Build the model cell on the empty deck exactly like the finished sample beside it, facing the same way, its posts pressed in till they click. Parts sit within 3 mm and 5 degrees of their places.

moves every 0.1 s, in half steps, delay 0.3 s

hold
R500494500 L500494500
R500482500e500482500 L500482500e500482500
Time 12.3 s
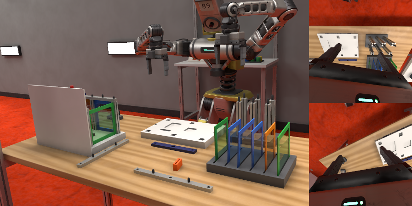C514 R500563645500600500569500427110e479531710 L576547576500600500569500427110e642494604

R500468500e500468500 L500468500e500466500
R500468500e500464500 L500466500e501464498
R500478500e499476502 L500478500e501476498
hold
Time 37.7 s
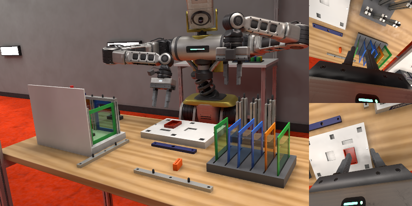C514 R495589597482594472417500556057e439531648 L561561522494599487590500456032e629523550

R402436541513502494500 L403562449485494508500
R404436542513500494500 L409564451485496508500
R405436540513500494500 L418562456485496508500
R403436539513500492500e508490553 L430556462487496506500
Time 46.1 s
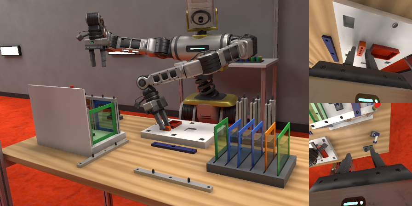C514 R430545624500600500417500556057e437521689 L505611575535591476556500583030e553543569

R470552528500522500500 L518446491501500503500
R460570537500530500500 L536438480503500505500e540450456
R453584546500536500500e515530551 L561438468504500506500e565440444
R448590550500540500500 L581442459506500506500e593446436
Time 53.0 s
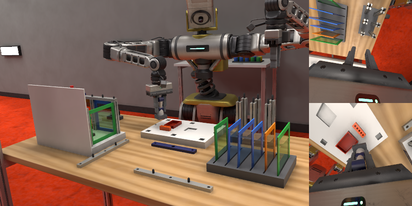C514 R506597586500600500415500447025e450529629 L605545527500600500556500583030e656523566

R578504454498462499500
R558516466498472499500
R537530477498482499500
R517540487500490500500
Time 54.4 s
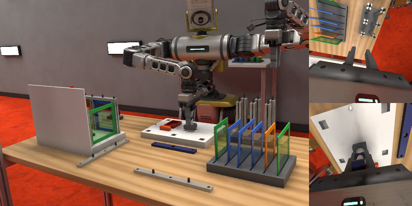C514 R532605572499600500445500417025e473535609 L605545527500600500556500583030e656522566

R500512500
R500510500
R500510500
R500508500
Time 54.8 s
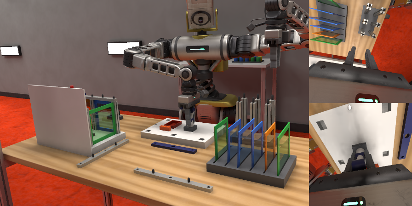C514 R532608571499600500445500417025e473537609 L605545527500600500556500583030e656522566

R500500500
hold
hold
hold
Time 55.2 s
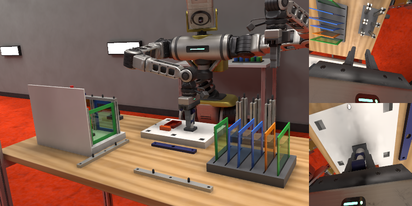C514 R532609571499600500445500417025e473537609 L605545527500600500556500583030e656522566

hold
hold
R500500500500500500515
R500500500500500500514
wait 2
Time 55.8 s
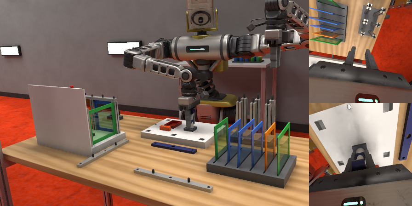C514 R532609571499600500445500417028e473537609 L605545527500600500556500583030e656523566

R500488500 L491504508500500500505
R500468500 L474514521
R500442500 L452524537
R500418500 L430534553
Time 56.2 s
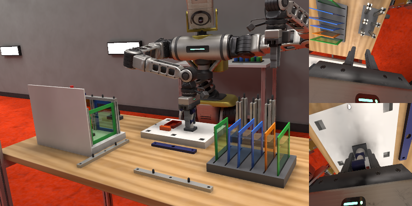C514 R532608571499600500445500417039e473537609 L604546527500600500556500583035e656523566

R498410499 L420542562
R495418503 L420544562
R479432512 L434546552
R451442526 L451548539e478502484
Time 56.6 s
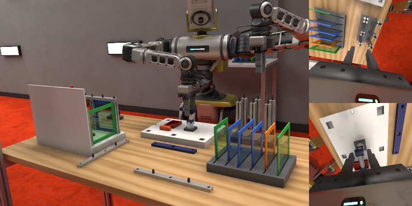C514 R532591571499600500445500417039e471528610 L590553538500600500556500583035e653523563

R424450538 L469548523e490502492
R408458548 L486548510
R403464552 L497536501
R400464553
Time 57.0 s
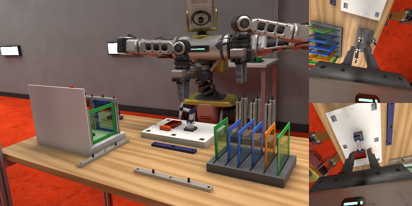C514 R521578577499600500445500417039e462521617 L579563546501600500556500583035e648523559

R398464555
R398466555 L500500500
R398464553
R398464553e465494600
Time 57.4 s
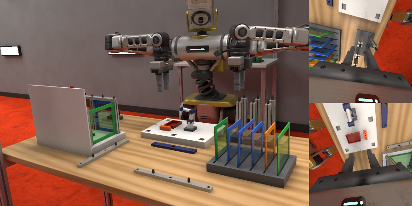C514 R499570588500600500445500417039e446519637 L578568547500600500556500583035e648525559

R398466553
R398466553
R398464553
R398464555
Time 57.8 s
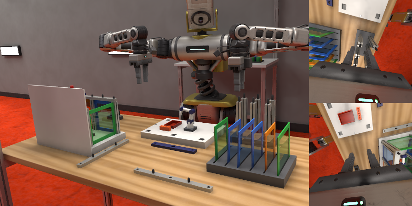C514 R477562600500600500445500417039e437519659 L578568547500600500556500583035e648525559

R398464553
R396464552
R399466551
R406468547
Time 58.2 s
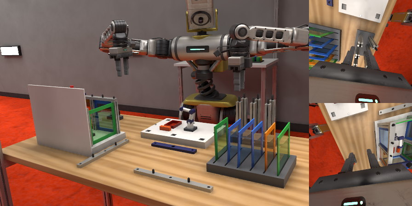C514 R454554612500600500445500417039e435522677 L578568547500600500556500583035e648525559

R424474540e505496529
R444482528e505490523
R465488516500502500500e504492514
R485496506
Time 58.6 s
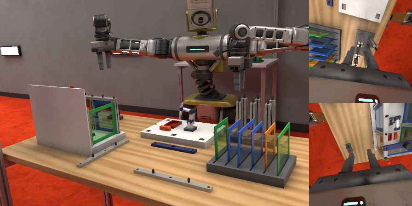C514 R434547622500600500445500417039e436523687 L578568547500600500556500583035e648525559

R497500501
R500500500
hold
L500512500
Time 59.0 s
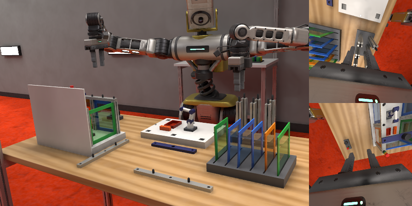C514 R430545624500600500444500417039e437522689 L578568547500600500556500583035e648525559

L498532499
L498548499
L501558498
L500562500
L500562500
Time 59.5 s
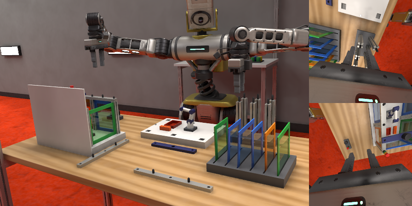C514 R430545624500600500444500417039e437522689 L578573547500600500556500583035e648527559

L500558500
L500552500
L500536500
L500516500
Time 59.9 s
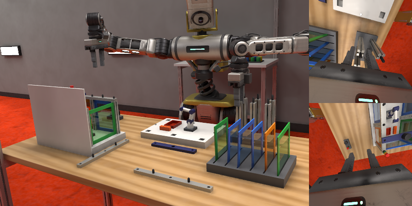C514 R430545624500600500444500417039e437522689 L578586546500600500556500583035e649531559

hold
L500498500500498500500
L500498500500498500466
hold
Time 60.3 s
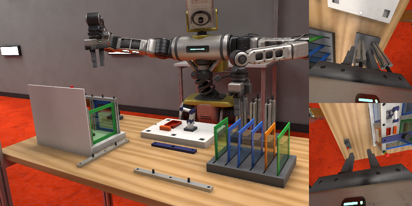C514 R430545624500600500444500417039e437522689 L578593546500600500556500583035e649533559

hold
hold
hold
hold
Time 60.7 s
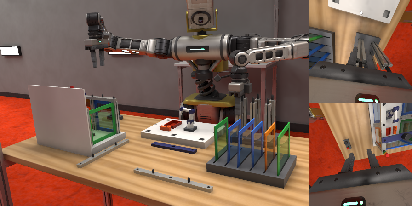C514 R430545624500600500444500417039e437522689 L578593546500600500555500583020e649533559

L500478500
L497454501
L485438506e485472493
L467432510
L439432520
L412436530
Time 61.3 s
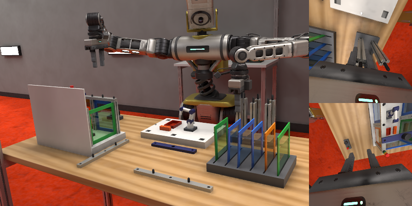C514 R430545624500600500444500417039e437522689 L578586547500600500555500583020e648529559

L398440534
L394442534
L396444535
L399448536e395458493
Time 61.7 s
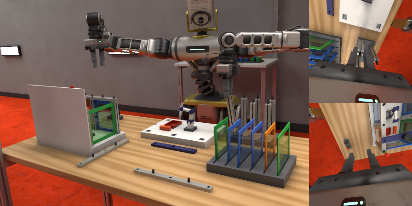C514 R430545624500600500444500417039e437522688 L562571552501600500555500583019e631522551

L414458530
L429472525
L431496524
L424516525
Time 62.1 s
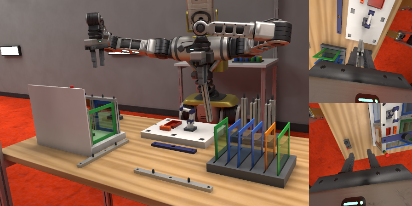C514 R430545624500600500444500417039e437522688 L540559559501600500555500583020e608514548

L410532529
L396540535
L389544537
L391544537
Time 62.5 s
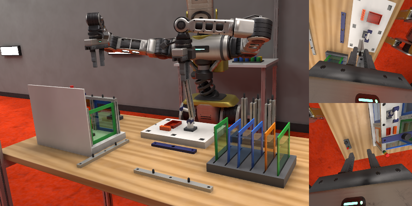C514 R430545624500600500444500417039e437522688 L523560564501600500555500583020e590514550

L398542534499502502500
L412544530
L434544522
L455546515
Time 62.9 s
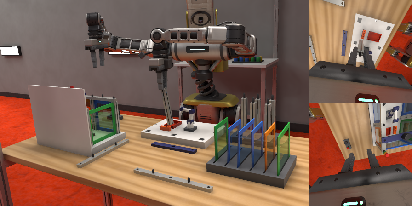C514 R430545624500600500444500417039e437522688 L499569573501600500555499583020e566518559

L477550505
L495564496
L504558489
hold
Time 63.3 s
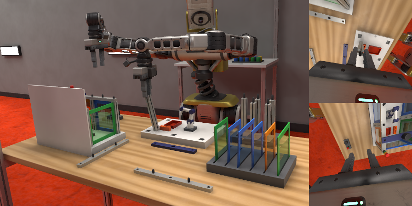C514 R430545624500600500444500417039e437522689 L485576578500600500556500583020e556523566

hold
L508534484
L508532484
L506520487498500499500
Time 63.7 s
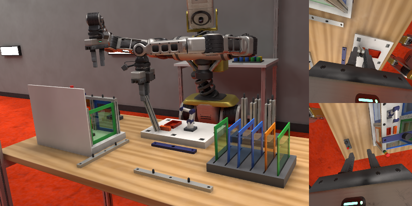C514 R430545625500600500444500417039e437522689 L485580579499600502556499583020e556525566

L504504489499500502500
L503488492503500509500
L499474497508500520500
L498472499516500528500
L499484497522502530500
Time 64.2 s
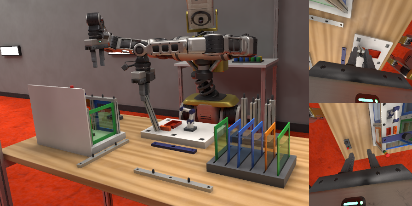C514 R430545624500600500444500417039e437522688 L485580578498600503556499583020e558524564

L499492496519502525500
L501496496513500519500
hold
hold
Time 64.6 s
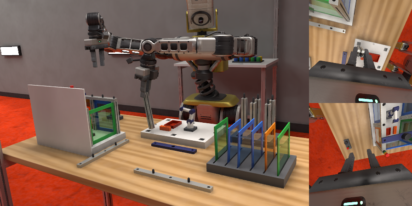C514 R430545624500600500444500417039e437522688 L484575578478596515556500583020e568527556

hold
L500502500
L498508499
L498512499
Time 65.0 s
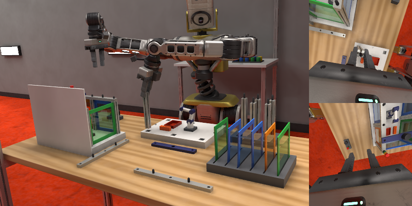C514 R430545624500600500444500417039e437522688 L484575578472594518556501583020e571529555

L499512502
L500510500
L500510500
L500512500
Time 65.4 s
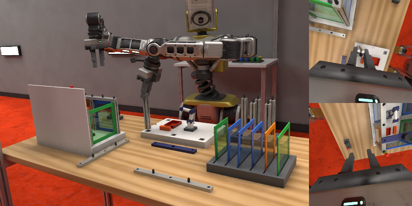C514 R430545624500600500444500417039e437522688 L484577578472594518556501583020e570530555

L500512500
L500510500502500501500
L500510500e503500499
L500510500
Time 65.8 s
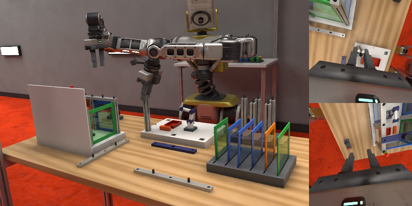C514 R430545624500600500444500417039e437522688 L484579578472594518556501583020e570531555

L499510502
L499512502
L500512500
L497514501
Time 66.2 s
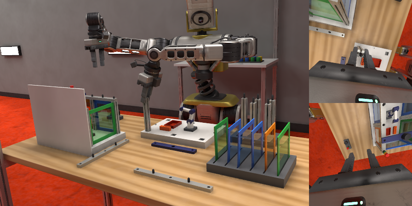C514 R430545624500600500444500417039e437522689 L484581578472594519556500583020e571531555

L497520501
L498500499
L497500501
hold
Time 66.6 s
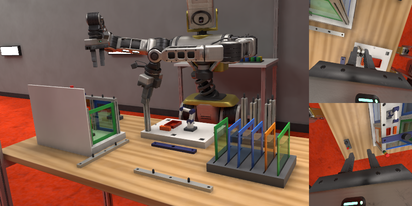C514 R430545624500600500444500417039e437522689 L485582577472594519556500583020e571532554

hold
hold
hold
L500500500
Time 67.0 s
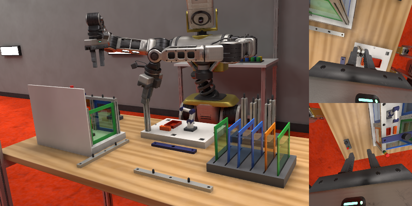C514 R430545624500600500444500417039e437522689 L484582577472594519556500583019e571532554

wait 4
L500500500500500500514
hold
hold
hold
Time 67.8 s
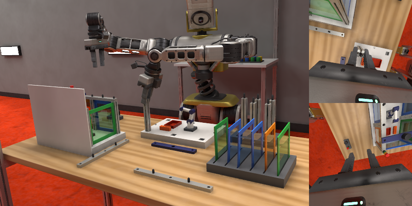C514 R430545624500600500444500417039e437522689 L484582577472594519556500583034e571532554

L498490499
L497468501
L499446504
L499432502
L513430494498500499500
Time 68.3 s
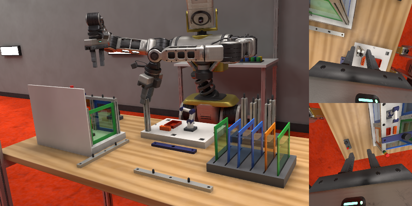C514 R430545624500600500444500417039e437522689 L484580577472594519556500583033e571530554

L541446484497500497500
L572464473497500495500
L599480463496500492500
L614490456495500490500
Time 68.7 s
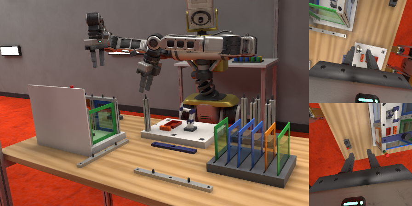C514 R430545624500600500444500417039e437522689 L486566577472594518556501583033e574523554

L621494454493500489500
L623496454493500489500
L623496454496500488500
L623496454496500488500
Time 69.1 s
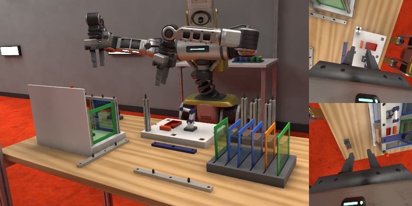C514 R430545624500600500444500417039e437522689 L509562568477596514556501583033e594521548

L623496454493500489500e604496509
L625496455493500489500e604496518
L625496455494500487500
L623496452494500487500
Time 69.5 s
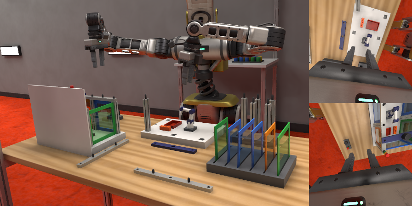C514 R430545624500600500444500417039e437522689 L536561559484598510556501583033e618521548

L623496452493502489500
L620498456495500490500
L613500457495500490500
L597508463495500490500
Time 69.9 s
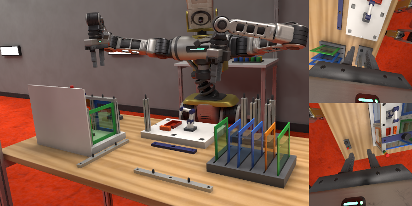C514 R430545624500600500444500417039e437522689 L563559549492600505556501583033e639523554

L573522471496500492500
L546534483497500495500
L520542492
L505536497
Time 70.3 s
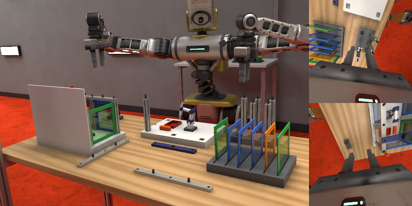C514 R430545624500600500444500417039e437522689 L586560541498600501556500583033e653527563

L500518500
L500504500
hold
hold
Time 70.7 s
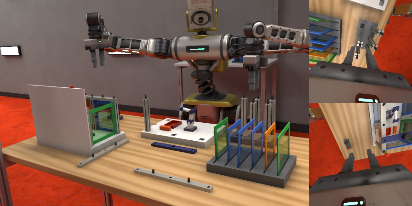C514 R430545624500600500444500417039e437522689 L590568539500600500556500583033e656529565

L498522499
L496544499
L497556497
L499560497e503504505
L500562500e505504504
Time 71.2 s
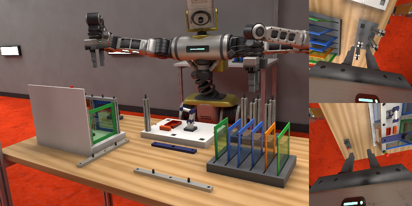C514 R430545624500600500444500417039e437522689 L590571539500600500556500583033e656530565

L500560500
L500556500
L500546500
L500526500
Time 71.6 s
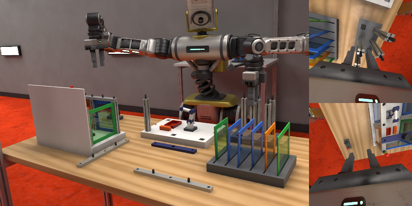C514 R430545624500600500444500417039e437522689 L589585539500600500556500583033e656532565

hold
hold
L499500502500500500467
hold
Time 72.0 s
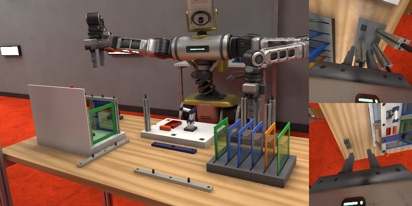C514 R430545624500600500444500417039e437522689 L589593539500600500556500583033e656533565

L500500500
hold
hold
hold
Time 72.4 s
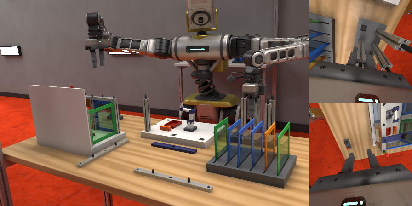C514 R430545624500600500444500417039e437522689 L589593539500600500556500583020e656533565

L500478500
L497456501
L491448508
L482450517
L458460537
L436474559
